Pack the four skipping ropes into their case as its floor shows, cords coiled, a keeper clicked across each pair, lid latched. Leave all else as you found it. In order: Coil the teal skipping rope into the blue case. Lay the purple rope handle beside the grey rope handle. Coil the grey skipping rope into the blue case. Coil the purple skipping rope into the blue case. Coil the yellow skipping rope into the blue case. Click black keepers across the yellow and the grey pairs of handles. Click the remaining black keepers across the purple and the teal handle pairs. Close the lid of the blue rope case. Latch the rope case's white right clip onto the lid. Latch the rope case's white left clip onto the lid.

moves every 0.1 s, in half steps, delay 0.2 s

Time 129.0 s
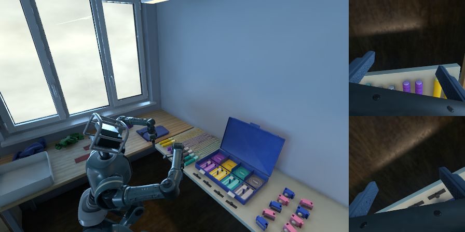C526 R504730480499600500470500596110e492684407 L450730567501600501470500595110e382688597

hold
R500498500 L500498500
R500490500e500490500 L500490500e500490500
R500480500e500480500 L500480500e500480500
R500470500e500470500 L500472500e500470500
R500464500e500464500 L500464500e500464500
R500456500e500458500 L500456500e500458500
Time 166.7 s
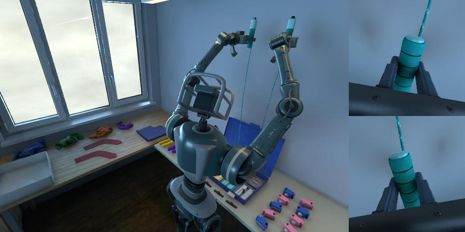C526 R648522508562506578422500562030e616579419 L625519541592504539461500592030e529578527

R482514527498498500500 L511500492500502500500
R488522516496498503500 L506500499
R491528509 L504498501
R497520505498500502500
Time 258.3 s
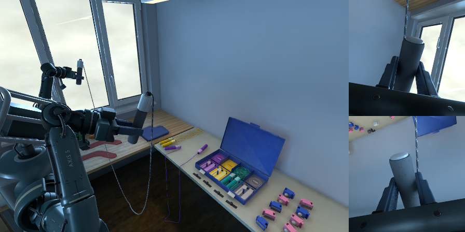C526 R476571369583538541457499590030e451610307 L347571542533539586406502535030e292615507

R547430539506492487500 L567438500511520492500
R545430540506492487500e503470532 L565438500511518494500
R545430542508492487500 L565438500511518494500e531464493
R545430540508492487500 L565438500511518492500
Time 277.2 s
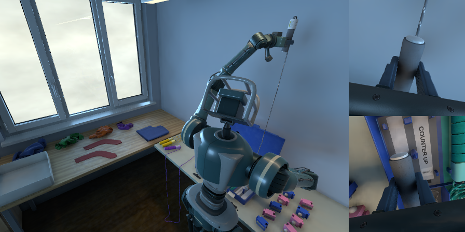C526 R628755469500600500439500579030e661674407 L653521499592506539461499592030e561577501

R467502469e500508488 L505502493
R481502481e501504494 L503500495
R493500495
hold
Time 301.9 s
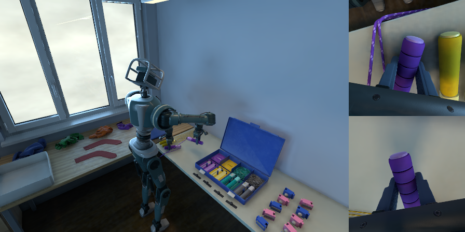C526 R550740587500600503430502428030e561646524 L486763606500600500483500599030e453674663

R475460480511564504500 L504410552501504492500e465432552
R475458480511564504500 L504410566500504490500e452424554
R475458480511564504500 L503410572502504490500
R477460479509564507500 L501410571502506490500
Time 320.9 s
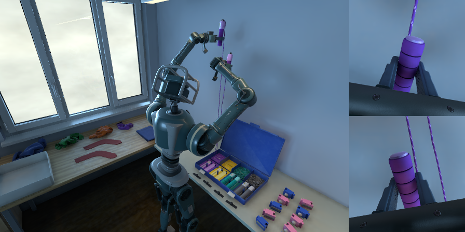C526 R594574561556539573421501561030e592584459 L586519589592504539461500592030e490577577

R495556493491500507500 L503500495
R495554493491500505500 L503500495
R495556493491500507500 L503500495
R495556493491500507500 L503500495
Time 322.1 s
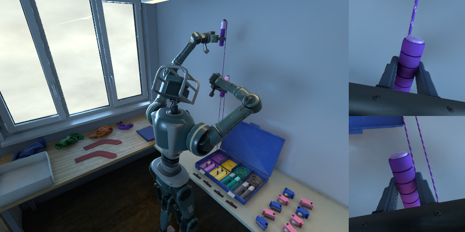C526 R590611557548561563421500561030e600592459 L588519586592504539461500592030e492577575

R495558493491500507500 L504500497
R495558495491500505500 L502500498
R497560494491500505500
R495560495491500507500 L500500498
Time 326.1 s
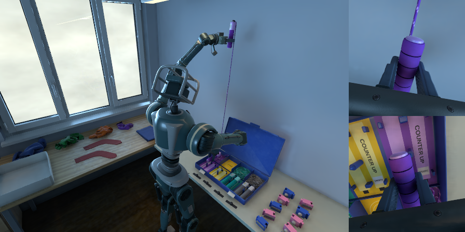C526 R573756540501600500438500579030e603662484 L599522570592505538462500592030e501575565

R467502467e503500495 L507500491
R481500483
R493500495
hold
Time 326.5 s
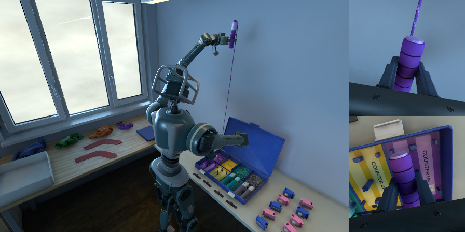C526 R566757533501600500438500579030e604662482 L601522568592505538462500592030e502575563

hold
hold
hold
hold
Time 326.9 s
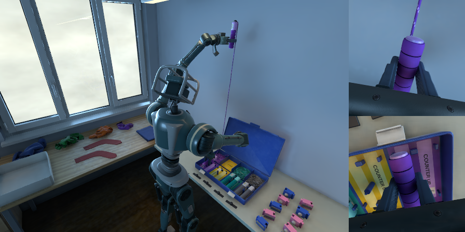C526 R566757533501600500439500579030e604662482 L601522568592505538462500592030e502575563

hold
hold
hold
R500502500 L500502498498500502500
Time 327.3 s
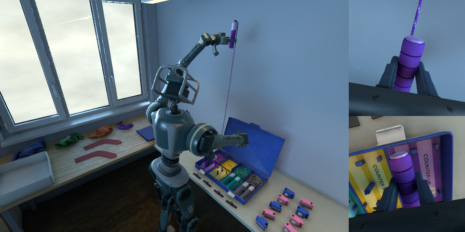C526 R566757533501600500439500579030e604662482 L601522568592505538462500592030e502575563

R500516498 L497512492
R499530496500502502500 L494526487497500505500e482496517
R499534496 L491540491495500509500
R500532498 L491548493495500509500
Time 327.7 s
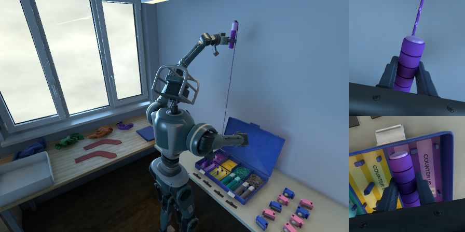C526 R565760532500600500439500579030e603664482 L600525567592508538462500592030e501575564

R500532500 L491554495495500509500
R500530502 L491558495496500511500
R500528500 L491560495496500511500
R500524500500500500510 L491560495496500511500
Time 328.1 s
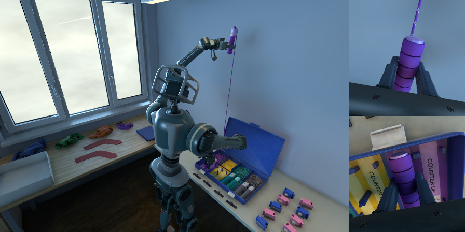C526 R566766532500600500439500579030e601669482 L598534566591514538461501592030e497577571

R500516500500500500509 L491556495496500511500e485508523
L491554495496502511500e485506519
L491554495496502511500
L491556497496500511500
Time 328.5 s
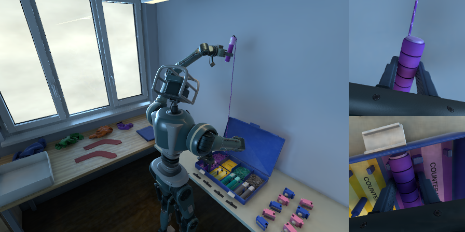C526 R565770532500600500439500579039e600671482 L596547565590522538461500592030e494579577

L491556495496500511500
R500496500 L491556495496500511500
R500480498 L489558496496500511500
R500460498e514470500 L489558496496500511500
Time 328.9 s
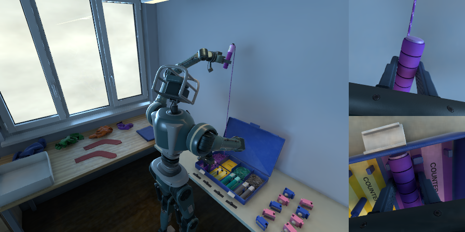C526 R565770532500600500439500579039e600671482 L594559564588530536462500592030e492581581

R502436498e522454497 L491558495496500511500
R505424491e526450488 L491558497496500511500
R513438468e532456469 L491558495496500511500
R523464442500500500503 L491556495496500511500
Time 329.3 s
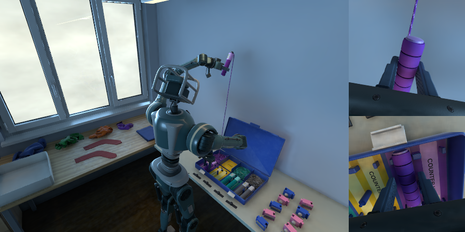C526 R566760532500600500439500579039e604663481 L592572563585538535462500592030e491584585

R531480426 L491558495496500513500e495508509
R533488424500500500504 L491558495496500513500
R533490422 L491558495496500511500
R531490422e522474430 L491558495496500511500
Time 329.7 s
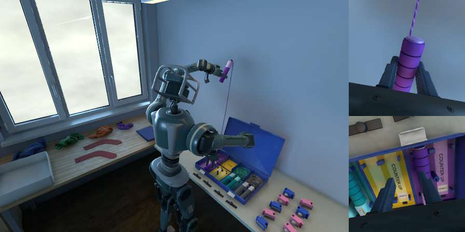C526 R572752517500600501439499579044e612657467 L590586562581548534462500592030e490586588

R533488422e516480423 L491558495496500511500
R531490426e510494409 L491558495496500511500
R525492439e502502423 L491558495496500511500
R518494457498500500503 L491558497494500513500
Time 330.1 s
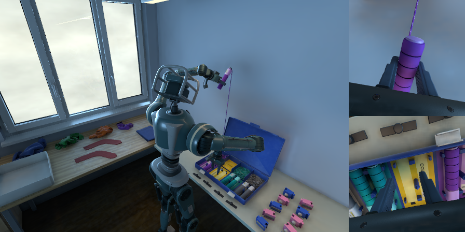C526 R578749502500600501439499579044e615653449 L588597562578554532462500592030e490590591

R509498478 L492560499494500513500
R503500493 L491560497496500511500
L491560495496500511500e503512508
L493560495496500513500e503512508
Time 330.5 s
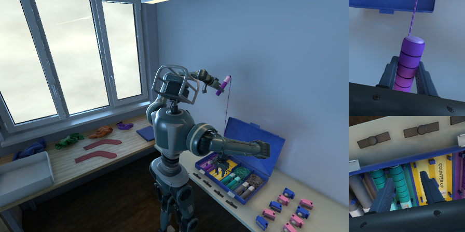C526 R581748495499600500439500579047e616652442 L586612561572563530462500592030e491593593

L493562497496500513500e507514509
L493562497496500511500e508518511
L491562497496500511500e508518511
R500500500 L491564497496500511500e507518509
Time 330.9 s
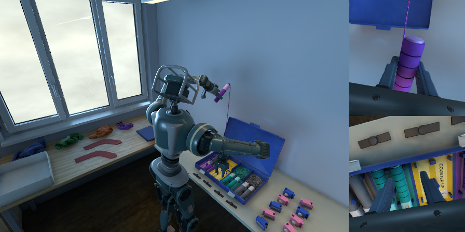C526 R581748495500600500439500579047e616652442 L585625560566570528461500592030e493596595

L493562497496500511500
L493564497496500511500
L493564497494500511500
L493566497494500511500
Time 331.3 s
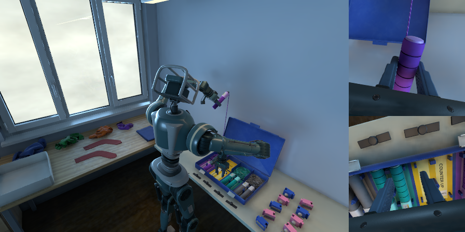C526 R581748495500600500439500579047e616652442 L583637560561575526461500592030e495600597

L493566497496500513500
L493568495496500513500e515520504
L493568497496500511500e513520504
L493570497496500511500e515522504
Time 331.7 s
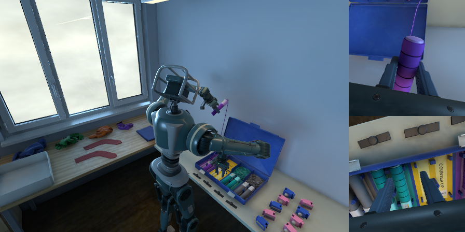C526 R581748495500600500439500579047e616653442 L582654559553582522461500592030e498606599

L493572495494498513500
L495572495494496513500
L495574495494496513500
L495576495494496513500
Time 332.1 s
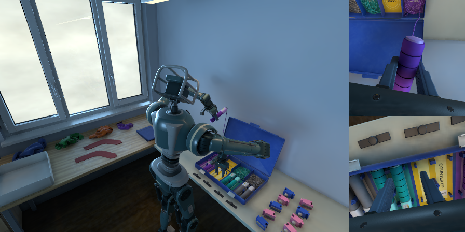C526 R581748495500600500439500579047e616652442 L581667558546587520460500592030e502612599

L495578493494494513500
L495578493494494515500e527532494
L497576492494494513500e527532492
L497578492494494513500e525538494
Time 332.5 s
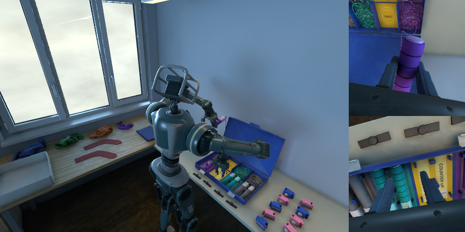C526 R581748495500600500439500579047e616653442 L580684557536592517457500590030e508619599

L497580492492492513500e527542492
L499580492492492513500
L499580492494492513500
L499580492494492513500
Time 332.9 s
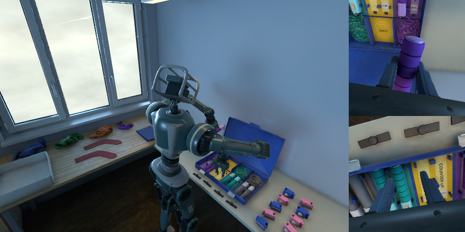C526 R581748495500600500439500579047e616652442 L579701555525596514452500588030e514628597

L500584490492490513500
L502588488492488511500e525552480
L502586490492488511500e523552478
L502584490492488511500e521556477
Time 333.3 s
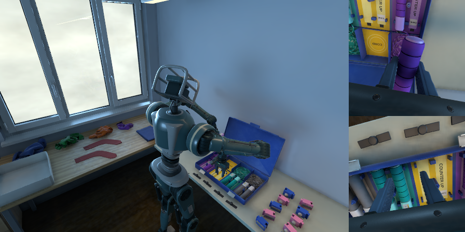C526 R581748495500600500439500579047e616653442 L579720553514598510446500584030e519640594

L499580494492492511500e511554482
L497576496491494509500e509550482
L491568497493496509500
L483564497493500509500
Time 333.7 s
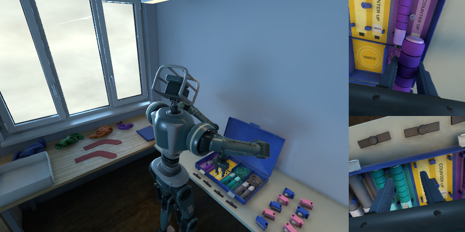C526 R581749495500600500439500579047e616653442 L580738551505600504440500580030e522652589

L475558494
L469546493498500502500
L459530486
L455516481
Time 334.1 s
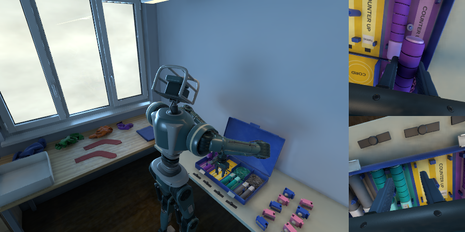C526 R581748495500600500439500579047e616653442 L576751550500600500439500579030e521660588

L447510474e488498512
L445508470e491496509
L451504469
L460504476
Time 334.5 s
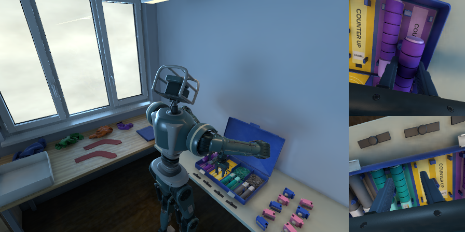C526 R581748495500600500439500579047e616652442 L564755545500600500439500579030e519660590

L476502488
L491500495
hold
hold
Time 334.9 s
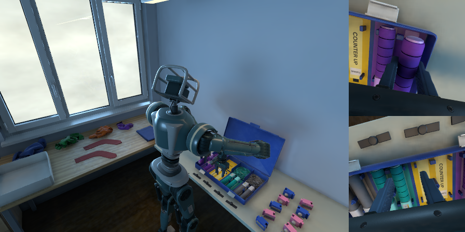C526 R581748495500600500439500579047e616653442 L558756541500600500439500579030e518661591

hold
L502514500
L500530500
L500536500500502498500
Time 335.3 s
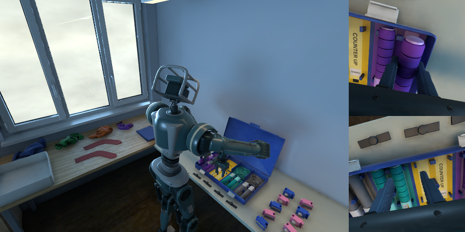C526 R581748495500600500439500579047e616652442 L559757541499600500439500579030e518662590

L500532500
L500530500
L498530500
L500528500500500500500
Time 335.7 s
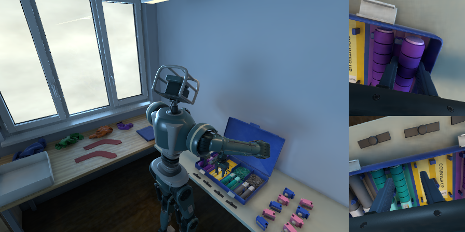C526 R581748495500600500439500579047e616652442 L558764542500600500439500580030e517667589

L500524498500500500510e506510489
L500514498500500500509
hold
L500500500
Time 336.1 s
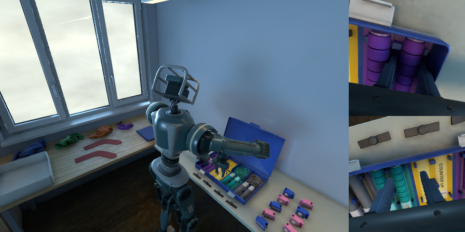C526 R581748495500600500439500579047e616653442 L558769541500600500439500579040e518669587

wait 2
L500496500
L500478500
R498500502 L500454502
R486502514 L497430505
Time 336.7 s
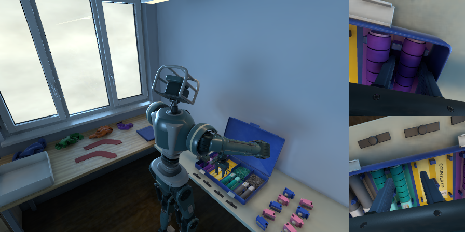C526 R581748495500600500439500579047e616653442 L558768541500600500439500579039e518668587

R469504533 L486422512
R446506559500502500500 L456442541e461448550
R429508578 L422470569500502500503e431456563
R415508590500502500500 L402486584
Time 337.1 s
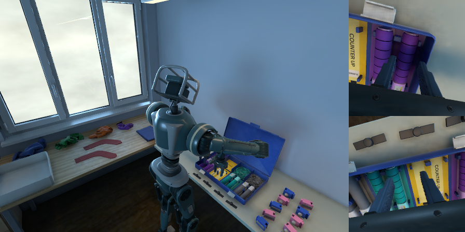C526 R577749500500600500439500580047e615656451 L556754543501600500439501580039e514658595

R411508595e459538616 L400492586498502502500e380486563
R410510597502502500500e447536615 L398492587500504502500e363494554
R412510597e437534607 L398490587e354492541
R411508595502502500500e428532598 L398490587500502500500e346490524
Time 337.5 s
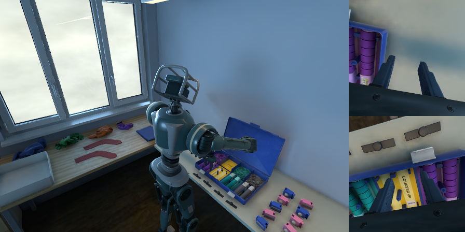C526 R558751519500600500440500580047e606664476 L536750562500600499441501580042e488654609

R411508595500504500500e421530591 L398492588500502502503e348484509
R413508592e415526582 L402492586500502502500e357482494
R422508583502502500500e417520567 L413492576e376482483
R441506562 L432492557
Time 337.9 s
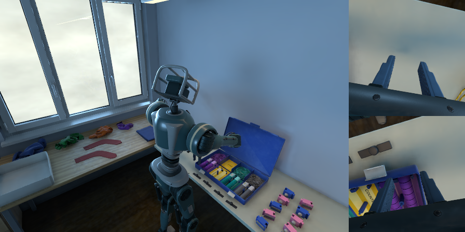C526 R539753540500600499442501582047e589671496 L514748580500600500443501582045e455650611

R462504540 L455496539
R485502521 L481498519
L495500507
L500500500500502500500
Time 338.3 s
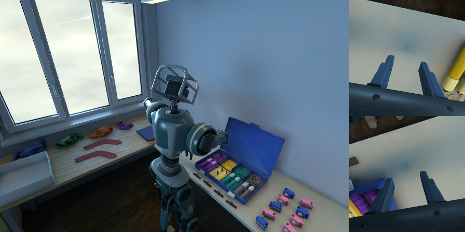C526 R528755552501600500443500582047e578673504 L501747591500600499443501582045e442647608

L500500500
hold
hold
hold
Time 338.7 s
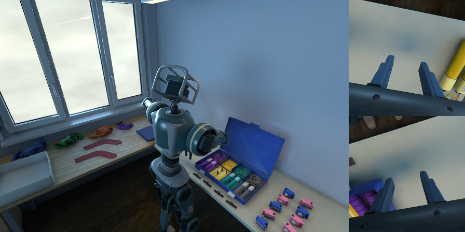C526 R528755552501600500443500582047e578673504 L500747592500600499443501582045e441647608

hold
R502500500
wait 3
B500501500
B500504500
B500507500
B500511500
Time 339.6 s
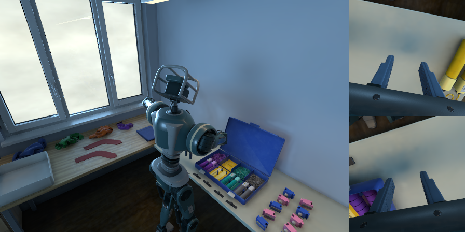C526 R528755553500600501443500582047e578673504 L500747592500600500443500582045e441647608

B500515499
B500518499
B500521499
B500525499
